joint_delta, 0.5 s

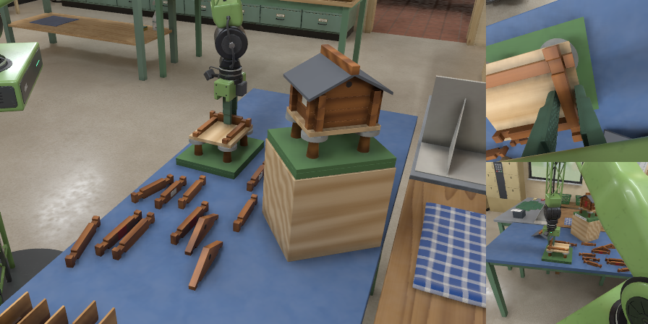R joints 7 50 122 0 8 30, 721 -80 83, 0 0 -100, 60 80 0, 23. Torso joints 782. Base. Camera 475 -1345 676, 19 85 -49, 98 -21 2

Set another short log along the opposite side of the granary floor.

R493462499498538654500 B500500500
